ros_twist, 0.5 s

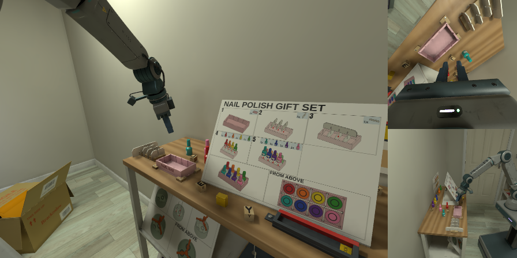R 632 -59 170, 35 -4 -94, 74 62 25, 21. Base. Camera 99 -441 341, 85 45 -27, 45 -89 -6

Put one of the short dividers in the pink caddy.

twist: {linear: {x: 0.075, y: 0.179, z: -0.120}, angular: {x: -0.44, y: 0.06, z: 0.88}}
gripper: {position: 0.021}
cmd_vel: {linear: {x: 0.000, y: 0.000}, angular: {z: 0.000}}
